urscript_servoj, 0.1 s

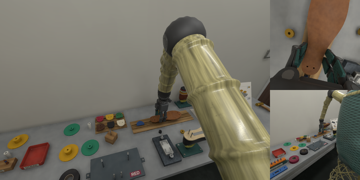R joints 123 -9 -7 91 19 -34 62, 815 -205 55, 0 0 -100, -97 -26 0, 59. Torso joints 688. Base. Camera 139 -2 737, 84 -1 -54, -2 -100 0
servoj([2.1451, -0.1499, -0.1267, 1.5820, 0.3324, -0.5916, 1.0899])
rq_move(120)
set_torso([0.688])
set_base([0.000, 0.000, 0.0000])

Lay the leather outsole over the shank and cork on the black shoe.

servoj([2.1584, -0.1526, -0.1291, 1.5852, 0.3307, -0.6042, 1.0914])
rq_move(139)
set_base([0.000, 0.000, 0.0002])
